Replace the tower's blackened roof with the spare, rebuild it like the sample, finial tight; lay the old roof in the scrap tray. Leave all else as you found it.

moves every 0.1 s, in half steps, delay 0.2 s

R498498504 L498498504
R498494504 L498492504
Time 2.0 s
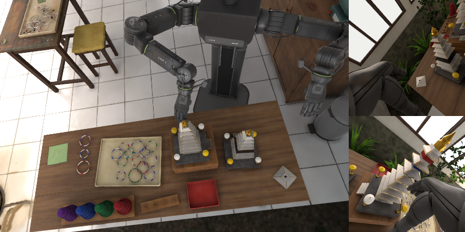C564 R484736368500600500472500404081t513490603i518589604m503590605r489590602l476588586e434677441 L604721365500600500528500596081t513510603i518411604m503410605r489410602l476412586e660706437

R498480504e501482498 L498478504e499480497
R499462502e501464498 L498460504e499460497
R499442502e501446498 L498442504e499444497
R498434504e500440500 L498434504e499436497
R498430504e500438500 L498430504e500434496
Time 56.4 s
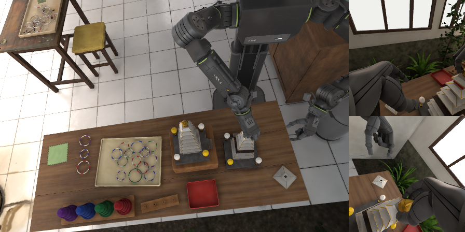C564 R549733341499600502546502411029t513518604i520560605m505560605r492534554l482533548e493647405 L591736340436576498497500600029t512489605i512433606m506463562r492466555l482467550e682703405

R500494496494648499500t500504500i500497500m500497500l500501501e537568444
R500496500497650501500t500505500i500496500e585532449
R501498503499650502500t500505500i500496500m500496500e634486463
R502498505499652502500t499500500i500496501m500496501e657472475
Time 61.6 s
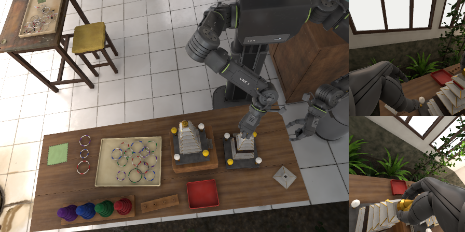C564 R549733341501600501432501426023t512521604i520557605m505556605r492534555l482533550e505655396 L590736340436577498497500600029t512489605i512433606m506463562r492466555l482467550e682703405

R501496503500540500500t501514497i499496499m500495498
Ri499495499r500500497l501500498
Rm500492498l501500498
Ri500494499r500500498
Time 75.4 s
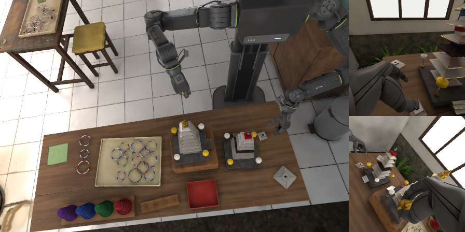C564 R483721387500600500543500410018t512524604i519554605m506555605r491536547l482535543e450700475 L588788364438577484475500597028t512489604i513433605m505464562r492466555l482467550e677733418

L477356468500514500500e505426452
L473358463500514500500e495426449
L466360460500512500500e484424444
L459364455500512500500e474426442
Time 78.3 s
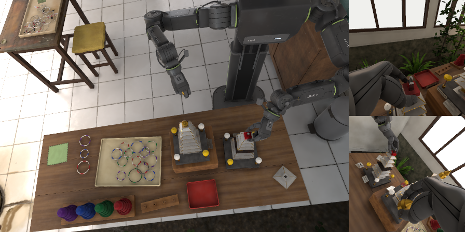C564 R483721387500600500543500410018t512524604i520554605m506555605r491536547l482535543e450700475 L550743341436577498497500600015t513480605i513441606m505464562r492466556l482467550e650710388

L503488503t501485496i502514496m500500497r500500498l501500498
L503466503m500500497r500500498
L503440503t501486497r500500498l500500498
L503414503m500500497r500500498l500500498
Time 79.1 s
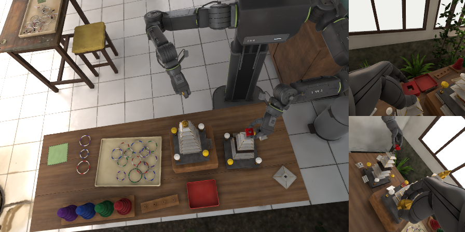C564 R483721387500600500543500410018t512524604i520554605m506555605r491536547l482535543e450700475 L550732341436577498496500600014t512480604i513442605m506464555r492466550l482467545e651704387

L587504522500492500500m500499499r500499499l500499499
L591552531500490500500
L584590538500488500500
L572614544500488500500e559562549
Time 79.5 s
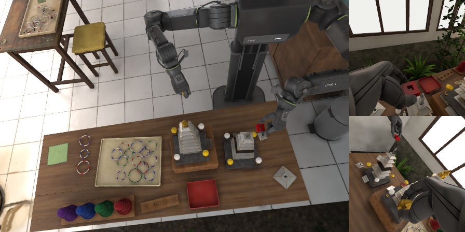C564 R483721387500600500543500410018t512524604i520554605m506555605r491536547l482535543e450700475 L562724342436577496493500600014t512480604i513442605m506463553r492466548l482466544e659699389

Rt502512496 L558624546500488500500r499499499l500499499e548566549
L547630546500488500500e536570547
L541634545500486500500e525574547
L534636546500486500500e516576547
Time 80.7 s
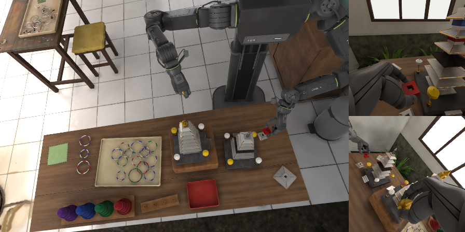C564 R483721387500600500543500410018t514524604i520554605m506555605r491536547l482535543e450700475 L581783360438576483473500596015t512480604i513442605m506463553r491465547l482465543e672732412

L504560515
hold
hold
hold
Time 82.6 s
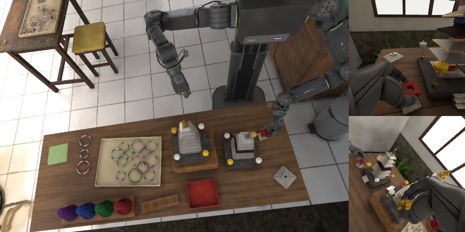C564 R483721387500600500543500410018t512524604i520554605m506555605r491536547l482535543e450700475 L582801364439577480469500595015t512480604i513442605m506463553r491464547l482465543e668741418

L502518501t500496499i500504499
L502510501502500501500t500501500i500499500
L501504503t500501500
Lt500502500i500498500
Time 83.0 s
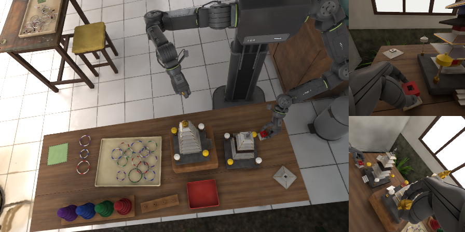C564 R483721387500600500543500410018t512524604i520554605m506555605r491536547l482535543e450700475 L583805364438576481469498595015t512480605i512442605m506463553r491465547l482465543e667742419

Lt500502500i500498500
Lt500506500i500494500m500500501r500500501l500501501
Rt501512497 Lt500507500i500493500m500501505r500502503
Lm500502506r500501505l501502504
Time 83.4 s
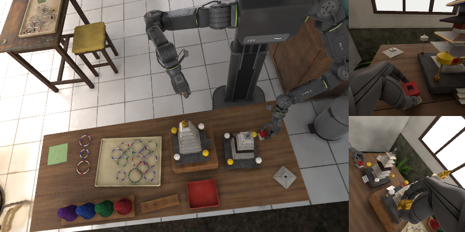C564 R483721387500600500543500410018t512524604i520554605m506555605r491536547l482535543e450700475 L583806364438576482469497595019t512482605i512439605m506463553r491465547l482465543e667743419

Lm500501506r500501503
Lm500500505r500500502l501501505
L512486503m500499503r500500502
L527466508
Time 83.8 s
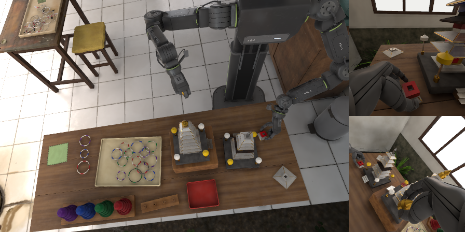C564 R483721387500600500543500410018t512524604i520554605m506555605r491536547l482535543e450700475 L583807364438576482469497595027t512488605i512433605m506464558r491466551l482467545e667743419

L540434503500504500500m500499501r500500502e553456496
L546402495499506502500r500500502l500500501e565434488
L539378478497510501500e562418476
Rt502512496 L524366463498512499500
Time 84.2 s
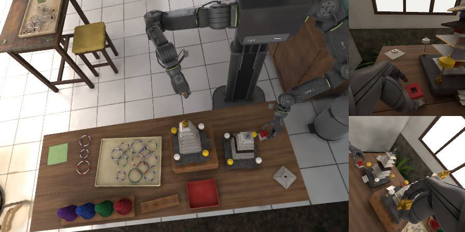C564 R483721387500600500543500410018t512524604i520554605m506555605r491536547l482535543e450700475 L586802365438577482470497595029t512489605i512432605m506463562r491466553l482467549e671740419

L507362451498514499500r500500501
L491362443498516499500
L478362442498516499500e504418444
L469366439498516499500e490420440
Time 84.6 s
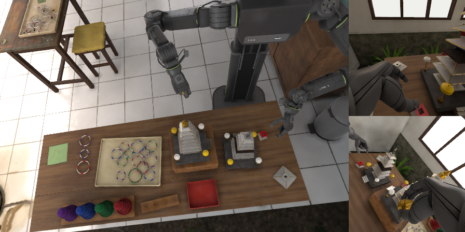C564 R483721387500600500543500410018t513524604i520554605m506555605r491536547l482535543e450700475 L590782360437577485475498597029t512489605i512432605m506463562r491466555l482467550e679727415

L459368441500516500500e478420437
L450370442499516502500e469424439
L438372447499516502500e458428439
L430376452497514501500e447428438
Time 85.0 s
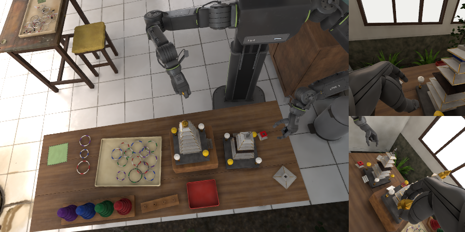C564 R483721387500600500543500410018t513524604i520554605m506555605r491536547l482535543e450700475 L586761350437577490484499599029t512489605i512432605m506463562r491466555l482467550e679714406

L415390465498514499500
L403408477498512499500
L403440491498510499500
L419472500
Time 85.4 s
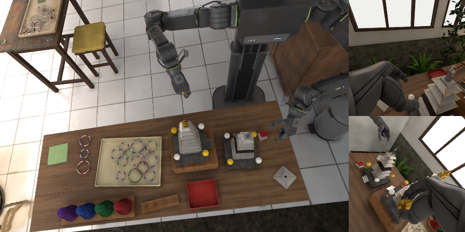C564 R483721387500600500543500410018t513524604i520554605m506555605r491536547l482535543e450700475 L574741342436577495492500600029t512489605i512432605m506463562r491466555l482467550e671703396

L446496504
L473504505499502502500
hold
hold
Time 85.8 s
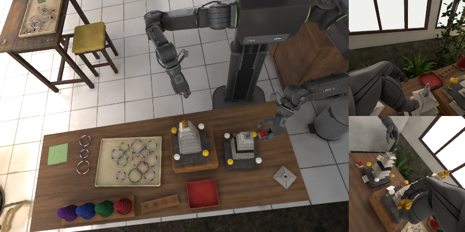C564 R483721387500600500543500410018t513524604i520554605m506555605r491536547l482535543e450700475 L560735341436577498496500600029t512489605i512432605m506463562r491466555l482467550e660700390

hold
hold
L481524502t501497500i501503500
L464546501e463522490
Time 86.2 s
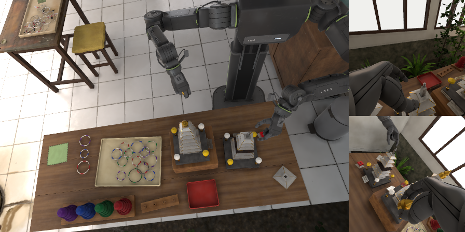C564 R483721387500600500543500410018t513524604i520554605m506555605r491536547l482535543e450700475 L559735341436577498497500600029t512489605i512432605m506463562r491466555l482467550e659701389

L453560501t501492499i501508499m500500498r500500498l500500499e450532488
L453556501t500496500i500504500m499500500r501500500l500500501
L469540501t500492500i500508500m500500501r500500501l500500501
L483522503t500492500i500503500r500500501
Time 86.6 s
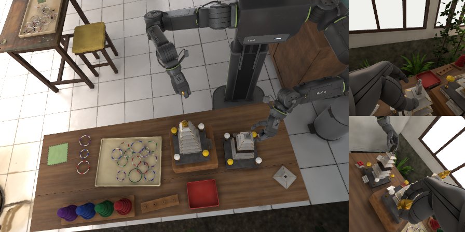C564 R483721387500600500543500410018t513524604i520554605m506555605r491536547l482535543e450700475 L556739341436577498497500600025t513487605i513435605m506463562r491466555l482467550e654704388

Lt500496500i500504500
Li500504500
Lt500498499i500504499m500500499l500500499
L502498501501500498500t500492498i501508498m500500497r500500498l501500498
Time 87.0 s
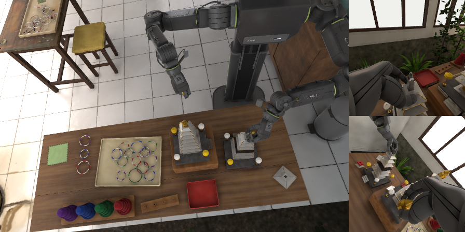C564 R483721387500600500543500410018t513524604i520554605m506555605r491536547l482535543e450700475 L550746341436577498497500600013t513478604i513442605m506463563r492466556l482467551e650707388

Lt501487497i502512497
Lm500500497r500500497l501500498
Li501513497m500500497l501500498
L501492503t501488497r500500498
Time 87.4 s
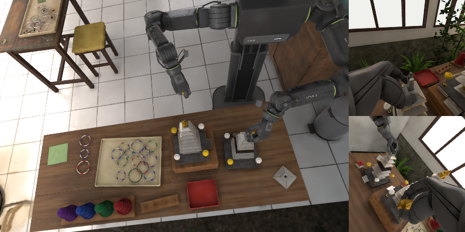C564 R483721387500600500543500410018t513524604i520554605m506555605r491536547l482535543e450700475 L550746341436577498497500600012t513478604i513443605m506463560r492466554l482467549e650707388

L501476503m500500497r500500498l500500498
L501454503r500500498l500500498
L501426503
L503410503t501492498i502508498m500500498r500500498l500500498e506446492
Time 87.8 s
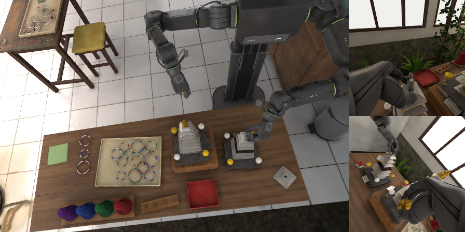C564 R483721387500600500543500410018t513524604i520554605m506555605r491536547l482535543e450700475 L550745341436577498497500600011t513477604i513444605m506463557r492466552l483467547e650706387

L503402503t501495499i501505499m500500498
L499402511t501494498i501506498r500499498l500499499
Rt500511497i498495499m500493497 L493404525t501492498i501508498
L482420549t501491498i501509498m500499499l500499499
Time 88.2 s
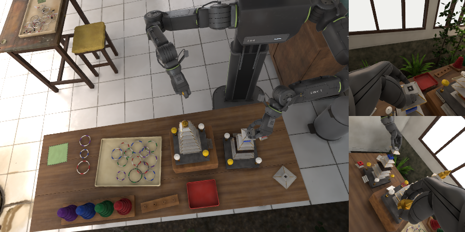C564 R483721387500600500543500410018t513524604i520554605m506555605r491536547l482535543e450700475 L550733341436577498497500600012t513478604i513443605m506463554r492466549l482467545e651699386

L471450573t501489497i501511497r499499499e481476493
L463496591t501488497i501512497l500499499e475496493
L462542597i502513496
L463582595r500499499
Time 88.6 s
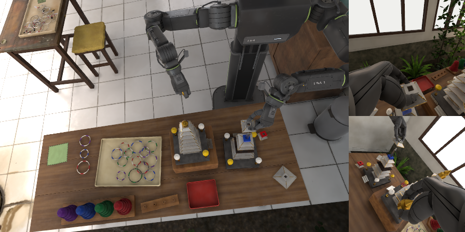C564 R483721387500600500543500410018t513524604i519554605m506555605r491536547l482535543e450700475 L548720347436577498497500600012t513477604i513443605m506462553r492465548l482466544e650693385

L467606586
L471620577i502512497e466580506
L475628568e468582512
L478634562e470584517
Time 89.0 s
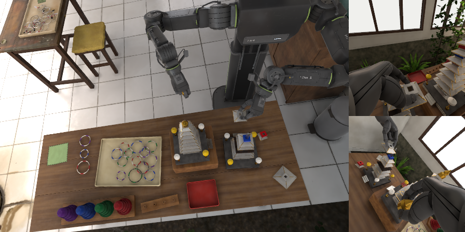C564 R483721387500600500543500410018t513524604i519554605m506555605r491536547l482535543e450700475 L541729362436577498497500600012t513478604i513444605m506462553r491464547l482465543e645699385

L480638557e471590524
L483638552e473590530
L485640548e473588534
L487640542e474584538
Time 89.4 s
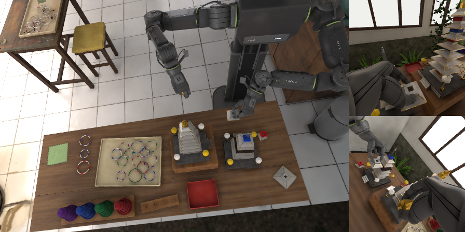C564 R483721387500600500543500410018t513524604i519554605m506555605r491536547l482535543e450700475 L537751372436577498497500600012t513478604i514444605m506462553r491464547l482465543e640713387

L489642539e472582542
L489642534e473578545
L489644533e471576548
L492640527e473580558
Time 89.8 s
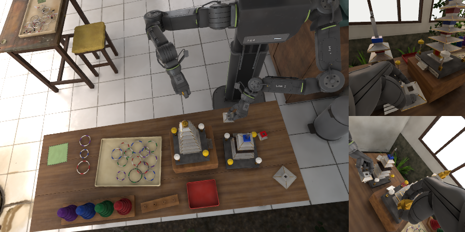C564 R483721387500600500543500410018t513524604i519554605m506555605r491536547l482535543e450700475 L535774378436577498497500600012t513478604i514444605m506462553r491464547l482465543e636727393

L496636522e475580568
L500618515e479568561
L502590510e481546546
L503558503t501494499i500506499e486526526
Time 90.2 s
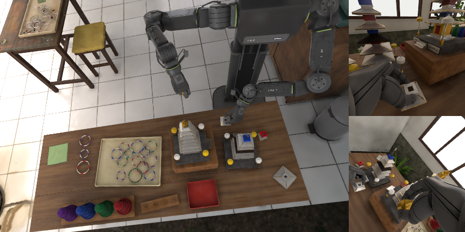C564 R483721387500600500543500410018t513524604i519554605m506555605r491536547l482535543e450700475 L533794382436577498497500600012t513478604i514444605m506462553r491464547l482465543e632739402

L502530501t501500500i500501500
Lt500501500i500499500
L502504501t500502500i501499500
Lt500502500i501498500
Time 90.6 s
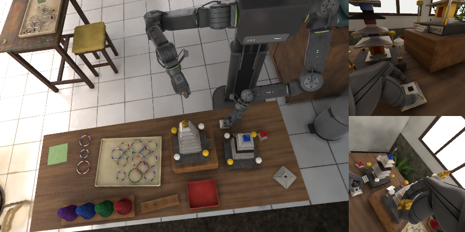C564 R483721387500600500543500410018t513524604i519554605m506555605r491536547l482535543e450700475 L533808384436577498497500600013t512478604i513443606m506462553r491464547l482465543e629746408

Lt500502500i500497500
Lt500508500i500492500m500501503r500500502l500500501
Lt500508500i499492500m500500505r500501503l500502505
Lm500500505r500502506l500501504
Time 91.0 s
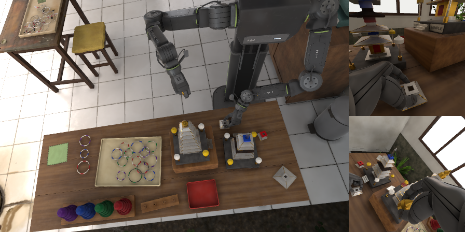C564 R483721387500600500543500410018t513524604i519554605m506555605r491536547l482535543e450700475 L533810384436577498497500600017t513481604i514441606m506462553r491464547l482465543e629746408

Lt500503500m500500505l500501502
L505494503m500501504r500500503l501501502
L517478501r500500502l501501502
L531456499m499501502r500500502
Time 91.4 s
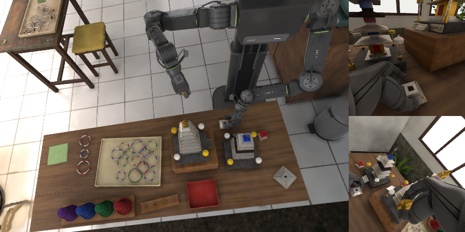C564 R483721387500600500543500410018t513524604i519554605m506555605r491536547l482535543e450700475 L533810384436577498497500600028t513488604i513433606m506462559r492466552l482467547e629746408

L539424492l500500501e553464467
Rt499511497i500495499 L542396484m500500501r500500501l500500501e559448457
L540374475e558434450
L538364469e556428451
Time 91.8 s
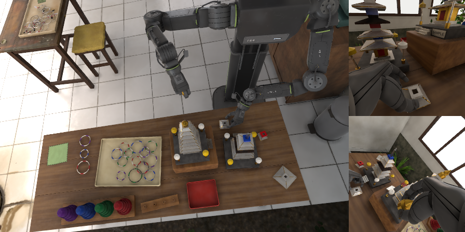C564 R483721387500600500543500410018t513524604i519554605m506555605r491536547l482535543e450700475 L535806383436577498497500600028t513489604i513433606m505464562r492466555l482468549e634744406

L536360464e553422452
L536358459e550418455
L538360456e548412458
L537360453e546408462
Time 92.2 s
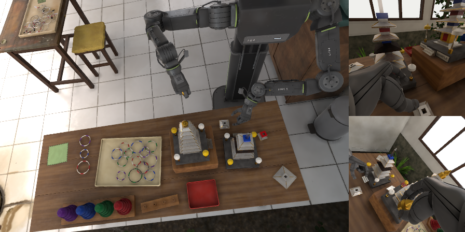C564 R483721387500600500543500410018t511524604i520554605m506555605r491536547l482535543e450700475 L541786379436577498497500600028t513489604i513433606m505464563r492466555l482468550e643733398

L539362448e546406468
L541366444e545406474
Rt502512497 L543370436e546406482
L546376429e543408489
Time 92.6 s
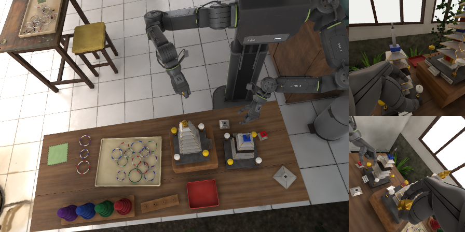C564 R483721387500600500543500410018t511524604i520554605m506555605r491536547l482535543e450700475 L548761370436577498497500600028t513489604i513433606m505464563r492466555l482468550e650719392

L547390416e542414495
L550410406e539426501
L544452404e522456501
L535490410e513480501
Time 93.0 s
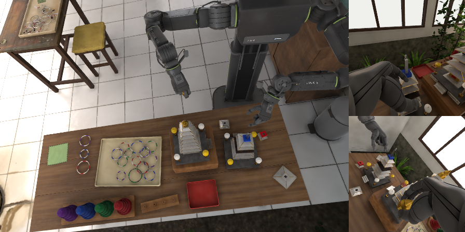C564 R483721387500600500543500410018t512524604i520554605m506555605r491536547l482535543e450700475 L554744361436577498497500600028t513489604i513433606m505464563r492466555l482468550e657704389

L516524432e496504498
L502536457
L494530480
hold
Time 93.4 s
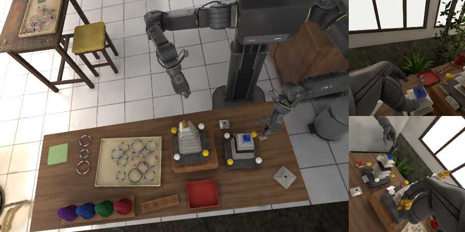C564 R483721387500600500543500410018t512524604i520554605m506555605r491536547l482535543e450700475 L560737346436577499497499600028t513489604i513433606m505464563r492466555l482468550e660699389

hold
hold
hold
L484520501t500499500i500501500
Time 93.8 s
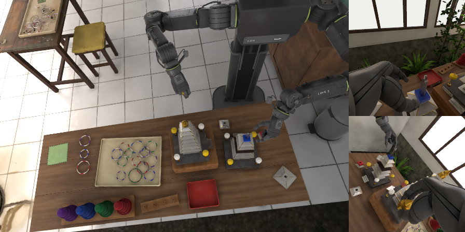C564 R483721387500600500543500410018t512524604i520554605m506555605r491536547l482535543e450700475 L559741341436577498497500600028t513489604i513433606m505464563r492466555l482468550e658701389

L464542501499500502500t500495500i500505500m500500499
L453556501t500498500i500501500m499500500
L455556501t500495499i500505499m500500499
L469538501499498502500t500499500i500503500m500500501
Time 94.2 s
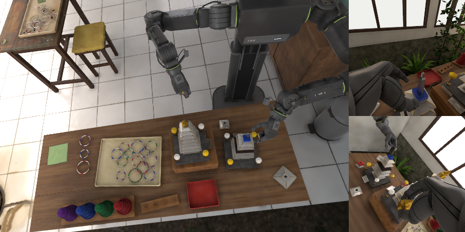C564 R483721387500600500543500410018t512524604i520554605m506555605r491536547l482535543e450700475 L557744341436577498497500600026t513488604i513434606m505464562r492466555l482468550e656703389

L483522503t500496500i500505500
Li500504500
Lt500496500i500505500
Lt500496500i499500500
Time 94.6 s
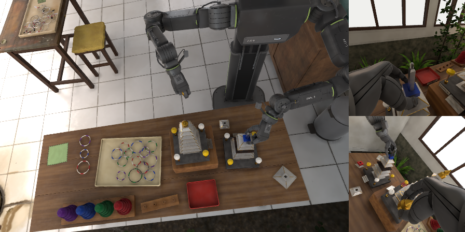C564 R483721387500600500543500410018t512524604i520554605m506555605r491536547l482535543e450700475 L550751341436576498497500600019t513483604i513440605m505464563r492466555l482468550e650709388

Lt500496500
Rt502512497i499495498 Lt500499500i500504499m500500499
Lt500495499i501510498m500500498r500500499
L502488501t500490498i502515497m500500497r500500497l501500498e497486497
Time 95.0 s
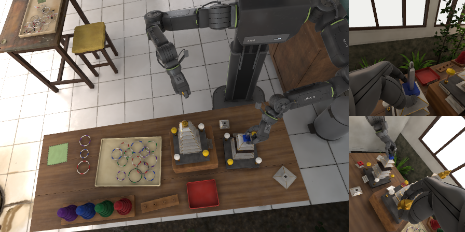C564 R483721387500600500543500410018t512524604i520554605m506555605r491536547l482535543e450700475 L550752341435576498496500600016t513480604i512439606m505464563r492466555l482468550e650709388

L502470501t501488497i502515496m500500497
L501442503t501487497i502515496m500500497
L503414503m500500497r500500498l501500498
L503396503r500500498e507440490
